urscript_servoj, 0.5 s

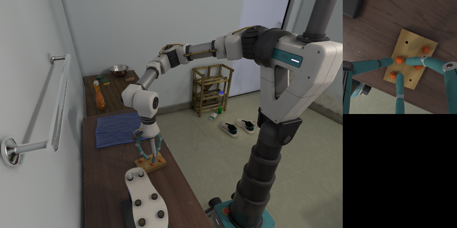R joints 72 44 -89 96 -105 80 -41, 490 -151 64, 0 0 -100, 6 -100 0, 28, tips 0 -21 200, 18 10 199, -18 11 200. Torso joints 434. Base. Camera 584 476 701, -24 -81 -54, -96 29 0
servoj([1.2510, 0.7718, -1.5465, 1.6726, -1.8288, 1.3926, -0.7112])
rq_move(214)
set_thumb([0.000, -0.021, 0.200])
set_index([0.018, 0.010, 0.199])
set_middle([-0.018, 0.011, 0.200])
set_torso([0.434])
set_base([0.000, 0.000, 0.0000])

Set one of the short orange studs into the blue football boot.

servoj([1.2238, 0.7526, -1.5847, 1.6294, -1.8498, 1.3328, -0.7029])
rq_move(222)
set_thumb([0.000, -0.016, 0.200])
set_index([0.014, 0.008, 0.199])
set_middle([-0.014, 0.008, 0.200])
set_torso([0.435])
